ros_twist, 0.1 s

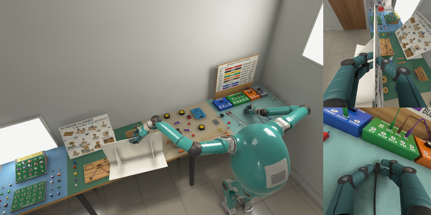R 530 -338 839, 86 6 -51, 26 -90 34, 16, tips 0 -17 145, 12 16 146, -12 17 147. L 287 850 1216, 15 77 -62, 98 -18 2, 0, tips 0 5 145, 12 -11 145, -12 -7 145. Base. Camera -685 892 2305, 72 -21 -66, -35 -93 -8

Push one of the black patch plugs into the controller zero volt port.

right_twist: {linear: {x: 0.000, y: 0.000, z: 0.000}, angular: {x: 0.00, y: 0.00, z: 0.00}}
right_gripper: {position: 0.008}
right_thumb: {thumb_x: 0.000, thumb_y: 0.000, thumb_z: 0.000}
right_index: {index_x: 0.000, index_y: 0.000, index_z: 0.000}
right_middle: {middle_x: 0.000, middle_y: 0.000, middle_z: 0.000}
left_twist: {linear: {x: 0.000, y: 0.000, z: 0.000}, angular: {x: 0.00, y: 0.00, z: 0.00}}
left_gripper: {position: 0.000}
left_thumb: {thumb_x: 0.000, thumb_y: 0.000, thumb_z: 0.000}
left_index: {index_x: 0.000, index_y: 0.000, index_z: 0.000}
left_middle: {middle_x: 0.000, middle_y: 0.000, middle_z: 0.000}
cmd_vel: {linear: {x: 0.000, y: 0.000}, angular: {z: 0.00}}
